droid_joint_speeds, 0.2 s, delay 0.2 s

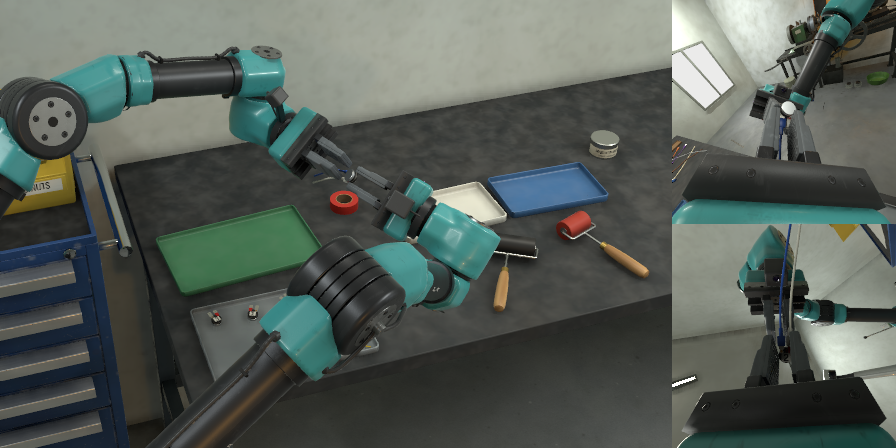R joints 5 49 82 -102 -101 3, 715 -116 356, -20 93 31, -69 9 -71, 17. L joints -14 50 58 71 78 44, 709 -74 374, -13 -99 -3, -82 12 -55, 14. Camera -371 -920 1291, 63 49 -60, 62 -78 1

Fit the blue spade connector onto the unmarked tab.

[0.00, 0.00, 0.00, 0.00, 0.00, 0.00, 1.00, 0.10, -0.04, -0.01, -0.03, 0.11, 0.01, 0.86]
